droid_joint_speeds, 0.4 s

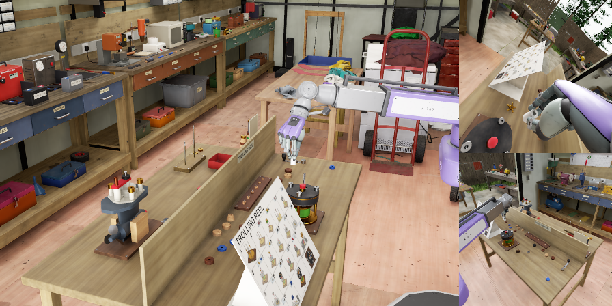R joints -21 97 146 31 -76 -58, 641 339 275, 0 0 -100, 23 97 0, 9, tips 15 35 121, 24 59 122, 6 59 122, -8 29 65, -17 31 57. Torso joints 701. Base. Camera 296 1930 907, 32 -88 -36, -94 -34 0

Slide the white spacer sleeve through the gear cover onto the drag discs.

[-0.04, -0.02, -0.082, -0.28, 0.33, 0.65, 1.00, 0.000, 0.000, 0.000, 0.000, 0.000, 0.000, 0.000, 0.000, 0.000, 0.000, 0.000, 0.000, 0.000, 0.000, 0.000, 0.000, 0.000, 0.000, 0.000]
